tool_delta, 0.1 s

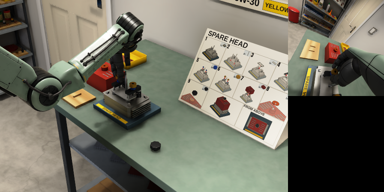R -93 643 1180, 1 100 0, -25 0 97, 21, tips 19 35 149, 31 76 150, 8 75 150, -14 48 80. Base. Camera 785, 0 53 85, 100 0 0

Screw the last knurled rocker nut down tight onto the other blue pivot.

R501499499500501509493t501508498i500496499m500496498r500500499 B500500500
